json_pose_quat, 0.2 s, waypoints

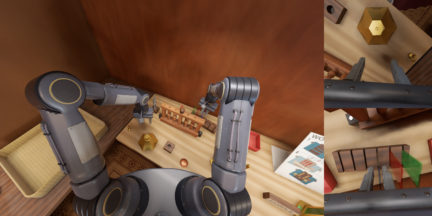R 549 -311 115, 0 1 -100, 64 77 0, 18. L 442 109 161, 0 0 -100, 0 100 0, 55. Base. Head 0 50. Camera 49 0 769, 64 0 -77, 0 -100 0
{"right": {"position": [0.549, -0.311, 0.115], "rotation": [0.002, -0.341, -0.940, -0.002], "gripper": 0.018}, "left": {"position": [0.442, 0.109, 0.161], "rotation": [0.002, 0.001, -1.000, -0.001], "gripper": 0.055}, "base": [0.000, 0.000, 0.000], "head": [0.000, 0.871]}

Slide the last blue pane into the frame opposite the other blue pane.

{"right": {"position": [0.549, -0.311, 0.107], "rotation": [0.001, -0.340, -0.940, -0.003]}}
